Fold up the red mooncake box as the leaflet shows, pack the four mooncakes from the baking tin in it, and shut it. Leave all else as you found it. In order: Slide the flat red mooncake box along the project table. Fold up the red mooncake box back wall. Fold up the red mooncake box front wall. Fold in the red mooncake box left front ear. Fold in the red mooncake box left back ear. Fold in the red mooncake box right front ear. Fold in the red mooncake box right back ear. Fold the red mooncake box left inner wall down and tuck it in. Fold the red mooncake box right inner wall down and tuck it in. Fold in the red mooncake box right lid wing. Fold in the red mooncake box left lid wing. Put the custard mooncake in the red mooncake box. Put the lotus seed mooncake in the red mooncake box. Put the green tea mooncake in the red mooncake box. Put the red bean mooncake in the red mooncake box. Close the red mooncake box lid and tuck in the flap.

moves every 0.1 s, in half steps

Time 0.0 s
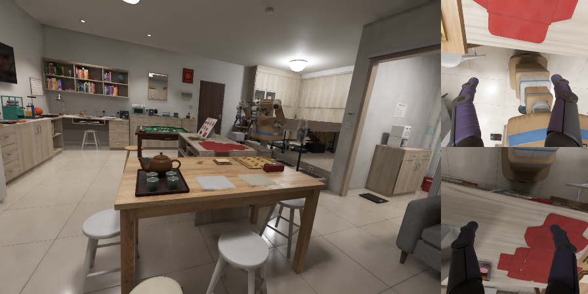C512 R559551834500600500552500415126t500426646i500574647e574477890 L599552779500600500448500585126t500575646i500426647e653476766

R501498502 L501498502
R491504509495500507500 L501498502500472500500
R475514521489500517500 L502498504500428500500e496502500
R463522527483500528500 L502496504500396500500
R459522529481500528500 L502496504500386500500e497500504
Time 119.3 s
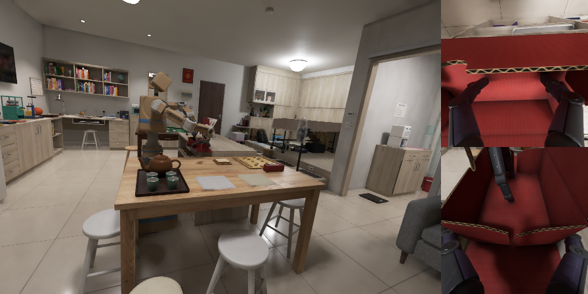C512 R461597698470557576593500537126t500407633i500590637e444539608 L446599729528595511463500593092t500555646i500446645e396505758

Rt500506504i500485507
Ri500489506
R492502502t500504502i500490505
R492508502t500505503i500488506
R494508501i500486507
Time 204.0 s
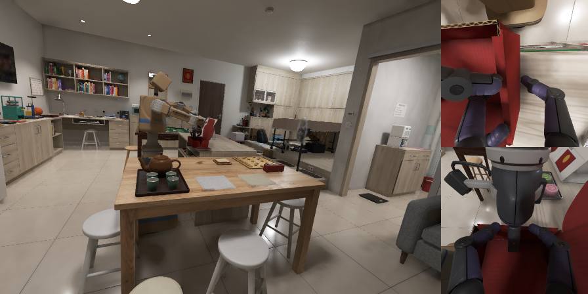C512 R436581758469559574593500538050t500466646i500533646e442531653 L435597760509597479464523590021t500519646i500482646e383504794

hold
hold
hold
R500534488
R500536488i500501501
hold
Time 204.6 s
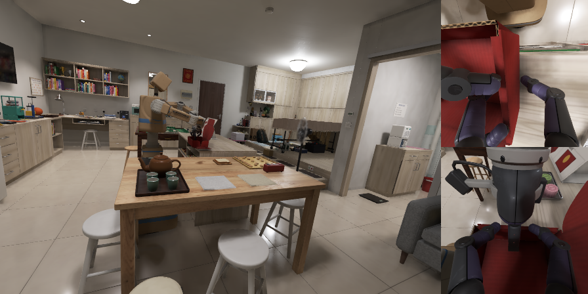C512 R436581758469559574593500538050t500467646i500533646e442531653 L435597760509597479464523590021t500519646i500481647e383504794

hold
Rt500499501
hold
R501536490
hold
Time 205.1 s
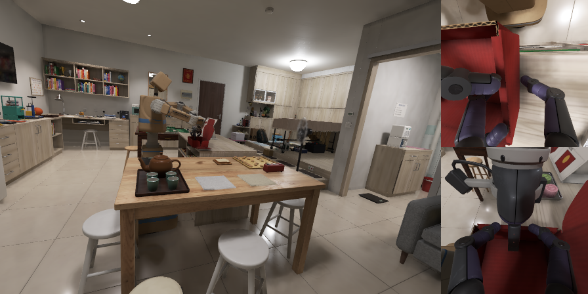C512 R436581758469559575593500538050t500466646i500533646e442531653 L435597760509597479464523590021t500519646i500481647e383504794

hold
R500536488i500502501
Rt500499501
hold
R500538488
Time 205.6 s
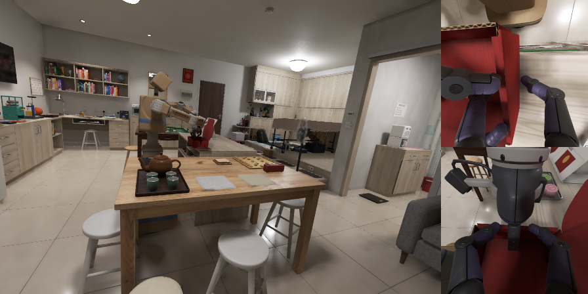C512 R436581758470559575593500538050t500466646i500532646e442531653 L435597760509597479464523590021t500519646i500481647e383504794

R500540488
R500542488
Ri500503501
hold
hold
R500532491e497498504
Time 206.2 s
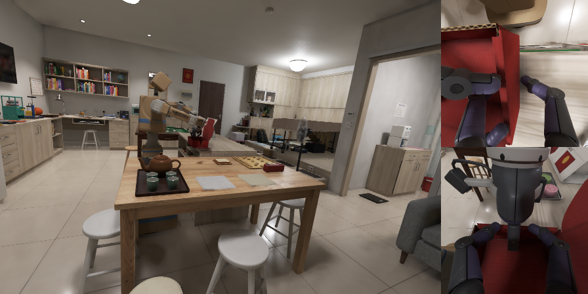C512 R437581758469559575592500538050t500466646i500532646e442531653 L435597760509597479464523590021t500519646i500481647e383504794

R498522492
R499512494t500500501
R499502494t500499501i500504501
R502480483
R506460465t500497501i500506501 L496494497t500505500i500495500
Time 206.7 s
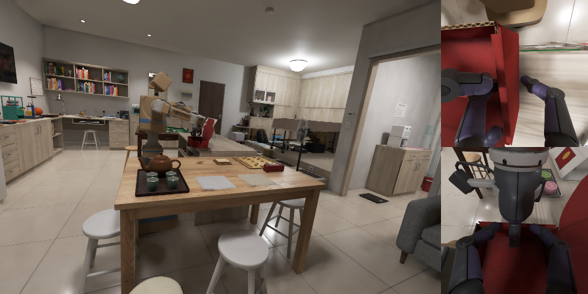C512 R437579756471562573593500537054t500466647i500536647e443529652 L436597760509597479464523590021t500519646i500481647e383504794

R513456436504500498500t500498500i500502500 L495482498494500497500t500507500i500493500
R519468410505502497500t500497499i500501499 L494464501485500494500t500505500i500495500
R523478396504502500500e523502393 L496438505476500490500t500506500i500493500
R522480392504502500500t500498499i500501499 L496418505471500489500
R519486394505504502500 L496424502467500486500t500505500i500495500
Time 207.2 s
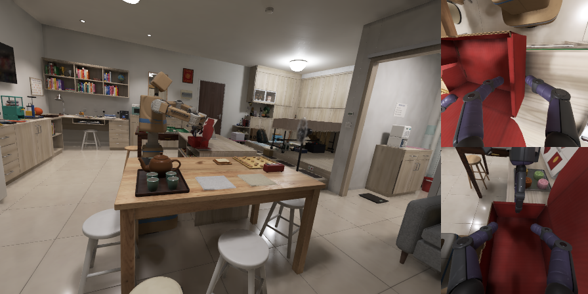C512 R442572735474560576594497535058t500462646i500537647e449528627 L435585761515592465465538586038t500528646i500473647e375501803

R515494391507510501500t500498500i500502500 L499438498464500485500i500496500
R513500390508514502500 L500452496463502486500
R510504389511516503500t500498500i500502500 L499460494466496492500
R508508390511516503500e458506379 L500478496468466516500
R508508390511516503500t500498500i500502500 L499490498471434543500
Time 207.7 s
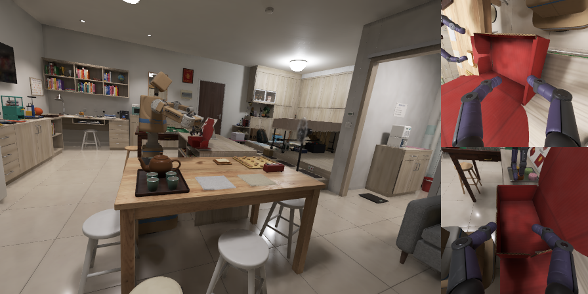C512 R446572707483553583597496523063t500460646i500539647e442532595 L436573759524577441461563567045t500531646i500469647e364505813

R504514391511518503500 L497498499472418561500e501516502
R498522396513520502500 L497498499474418565500
R486540405514522501500 L497500499474418565500
R476554415515522498500 L497500499474418565500
R467566420515524498500 L497500499472416566500
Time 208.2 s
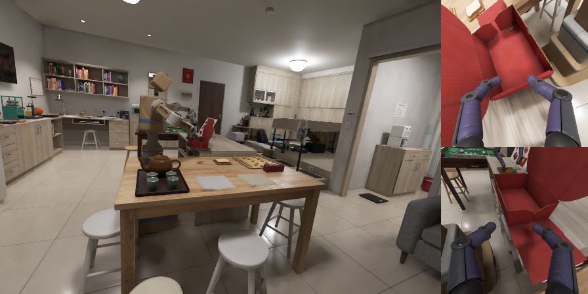C512 R444582678501542591600495501065t500459646i500540647e423530569 L436573759524577440403524492045t500531646i500469647e364509813

R466570425515524498500 L501500493476422559500t500502500i500499500
R465572428515526498500 L515508460485450538500
R469574431514526497500 L529520425t500503500i500497500e546516463
R482582446512520498500 L533536411
R496586468508514498500 L533552418t500502500
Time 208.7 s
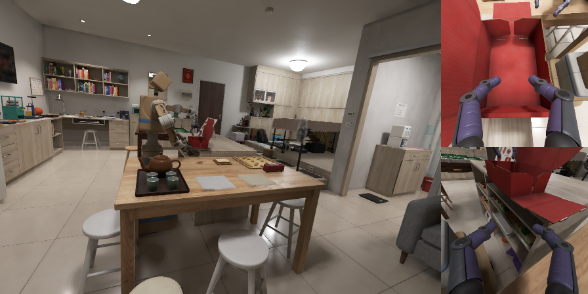C512 R437602662520531593598495481065t500459646i500540647e412533563 L441579744523577441407500463050t500534646i500467647e372515807

R500556488 L524574436
R499518498 L516584455
R496500502500502500500 L509578470
L503560485
L499544494
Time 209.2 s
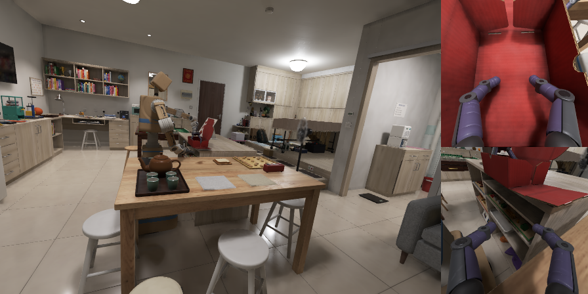C512 R438607661522530593597495478065t500459646i500540647e411539564 L445598735523577440407500463051t500534646i500467647e379526797

L497532499
L496520502
Li500498500
hold
Li500497501
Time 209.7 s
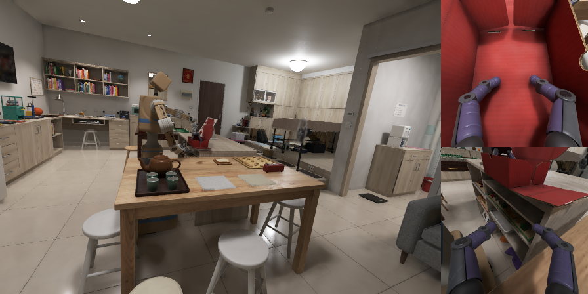C512 R438607661522530593597495478065t500459646i500540647e411539565 L446599735524576439407500463051t500535646i500468646e380528796

hold
Li500496501
R499496503
R500496504 Lt500499501i500495501
hold
Li500495502
Li500495502
Li500494502
R508498507 Lt500499501
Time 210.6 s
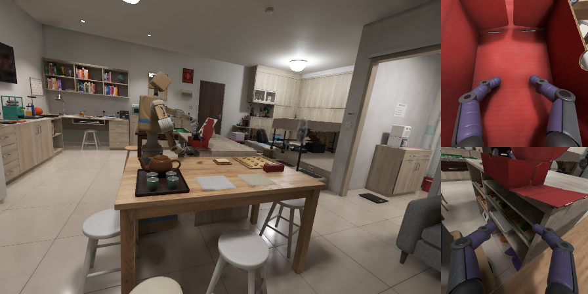C512 R438607661522530593597495478065t500459646i500540647e411540565 L446599735524576439407500463051t500535646i500468646e380528796

R526498518 Li500493502
R538494527501498497500
R538486527500496491500e522504515 Li500493502
R528476521499492482500 Li500492502
R517464511501488472500
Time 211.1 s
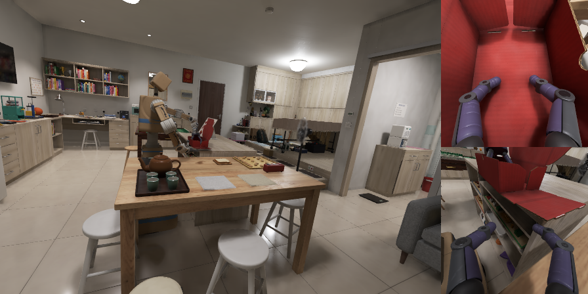C512 R446605667521528593598488481065t500459646i500540647e415541568 L446599735524576439407500463051t500535646i500468646e380528796

R507456505500486466500 L494520501
R506452503500486463500 Li500491502
R508450510499484462500
R510452518496482463500
R510454526495482466500 Li500491502
